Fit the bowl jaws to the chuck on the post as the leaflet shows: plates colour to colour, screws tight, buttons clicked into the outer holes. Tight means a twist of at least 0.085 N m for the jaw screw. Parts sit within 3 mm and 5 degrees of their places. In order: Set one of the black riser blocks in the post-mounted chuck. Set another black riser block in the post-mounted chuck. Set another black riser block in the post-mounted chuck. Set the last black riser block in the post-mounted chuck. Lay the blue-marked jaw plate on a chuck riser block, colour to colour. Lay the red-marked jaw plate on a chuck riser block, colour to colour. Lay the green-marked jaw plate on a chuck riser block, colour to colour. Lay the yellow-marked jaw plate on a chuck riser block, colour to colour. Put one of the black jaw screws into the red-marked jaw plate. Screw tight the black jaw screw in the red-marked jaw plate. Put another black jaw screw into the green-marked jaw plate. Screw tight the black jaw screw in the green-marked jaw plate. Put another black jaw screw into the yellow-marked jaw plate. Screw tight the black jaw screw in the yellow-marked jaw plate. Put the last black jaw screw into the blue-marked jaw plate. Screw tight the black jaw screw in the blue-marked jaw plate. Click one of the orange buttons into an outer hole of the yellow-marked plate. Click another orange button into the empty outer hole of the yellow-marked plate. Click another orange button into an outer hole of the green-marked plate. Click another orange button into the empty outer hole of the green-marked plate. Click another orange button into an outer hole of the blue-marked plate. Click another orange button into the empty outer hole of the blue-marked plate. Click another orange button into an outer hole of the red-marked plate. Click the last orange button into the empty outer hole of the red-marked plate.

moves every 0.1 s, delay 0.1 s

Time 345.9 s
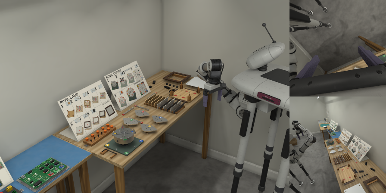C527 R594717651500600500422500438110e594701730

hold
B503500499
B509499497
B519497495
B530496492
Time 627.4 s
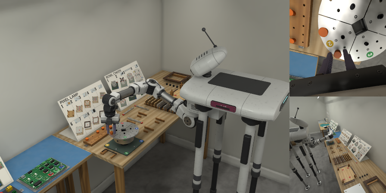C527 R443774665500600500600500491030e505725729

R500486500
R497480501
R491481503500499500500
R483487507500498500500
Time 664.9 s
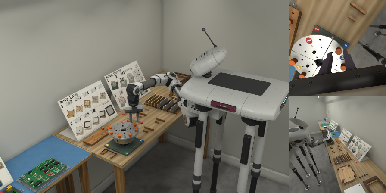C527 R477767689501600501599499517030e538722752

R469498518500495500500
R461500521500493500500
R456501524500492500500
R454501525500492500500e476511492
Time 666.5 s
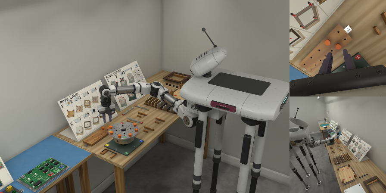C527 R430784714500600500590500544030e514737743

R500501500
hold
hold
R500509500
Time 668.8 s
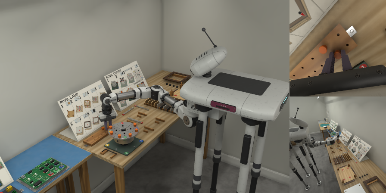C527 R430795714500600500590500544019e515742744

R502458499e499482496
R505451498e501479496
R510449495
R518454492
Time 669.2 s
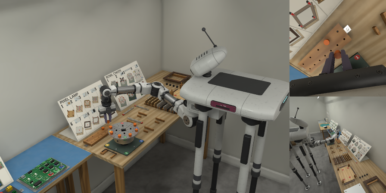C527 R432777713499600500590500544019e516733743

R525462488
R533474484
R540483481
R545492480500501499500
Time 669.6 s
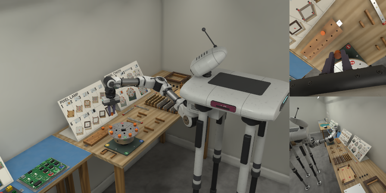C527 R443763708499600501590500544019e524726746

R545497479
R539501481e520501511
R531504485
R521510490
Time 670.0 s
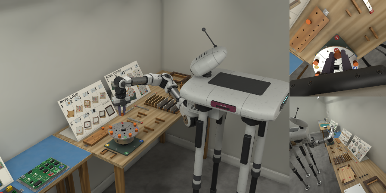C527 R461762700500600501590500544019e532725751

R512515494
R505517497
R502515499
R500509500
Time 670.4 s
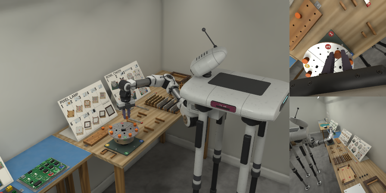C527 R465768698501600501590499544019e534727752

R500504500
hold
hold
R500505500
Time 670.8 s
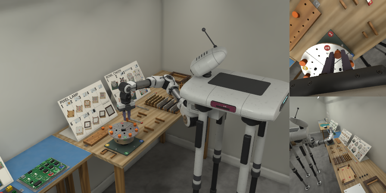C527 R466770697500600501590499544019e534728752

R500510500
R500510500
R499508500
R500508500
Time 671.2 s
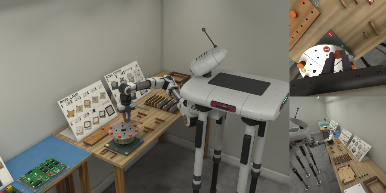C527 R465773698500600501590499544019e534729753

R500510500
R500514500
R500516500
R500514500
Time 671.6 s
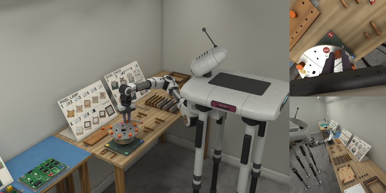C527 R465775698500600501590500544020e534730753

R500511500
R500506500
R500501500
R500499500
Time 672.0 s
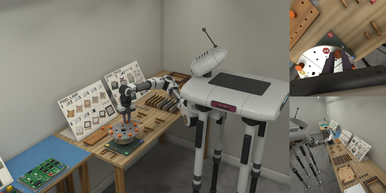C527 R465775698500600501590500544019e534730753

hold
hold
R500499500500500500511
hold
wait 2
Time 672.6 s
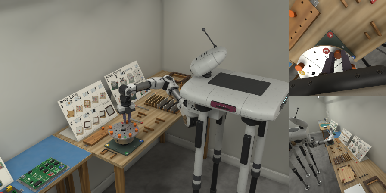C527 R465775698500600501590499544029e534730753

hold
hold
R500495500
R500486500
R497480501
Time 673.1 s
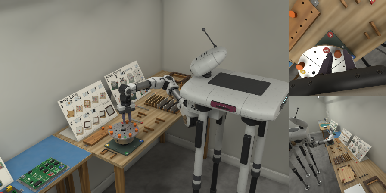C527 R465772698500600501590499544030e534728753

R491481503
R482487507
R473494511e484502493
R464498515
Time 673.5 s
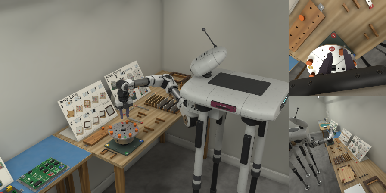C527 R460766700500600501590499544030e532726751

R456500518
R451501520500500500500
R449501520
R450503520
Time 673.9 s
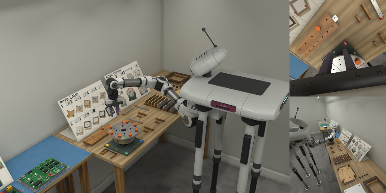C527 R439766708501600500590499544030e519728743

R454506519
R462513516
R471522512
R481530508
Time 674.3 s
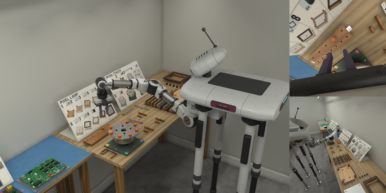C527 R423771714501600500590499544030e508731735

R490535504
R496534501
R499526500
R500516500
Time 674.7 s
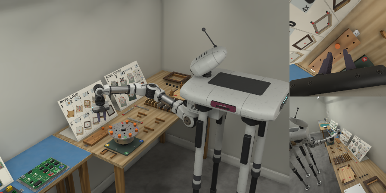C527 R420783715500600500590500544030e507737736

hold
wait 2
R500500500
hold
R500505500
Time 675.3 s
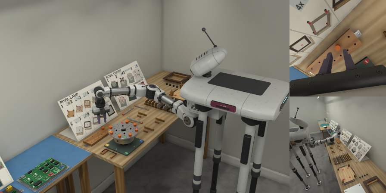C527 R420785715500600500590500544030e507738736

R500513499
R500521499
R500524500
R500522500
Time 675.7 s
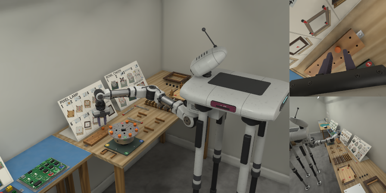C527 R420792715500600500590500544030e507741737

R500517500
R500511500500499500500
hold
hold
